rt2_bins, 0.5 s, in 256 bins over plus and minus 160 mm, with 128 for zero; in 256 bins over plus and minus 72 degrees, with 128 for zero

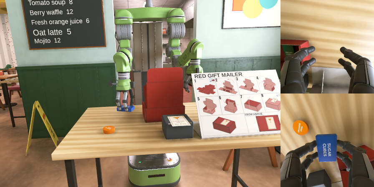R 589 -212 97, 1 0 -100, -92 38 -1, 46, tips 18 -32 146, 18 30 146, -18 30 146, -18 -31 146. L 446 209 140, 1 -1 -100, -2 100 -1, 66, tips 18 42 147, 18 -41 147, -18 -41 147, -18 41 147. Base. Camera 1498 -200 368, -97 7 -22, 8 100 -4

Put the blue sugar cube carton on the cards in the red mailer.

0 37 122 143 128 128 57 193 128 128 128 128 128 128 128 128 128 128 128 128 128 128 128 128 128 128 120 128 128 128 128 128 128 128 128 128 128 128 128 128 128 128
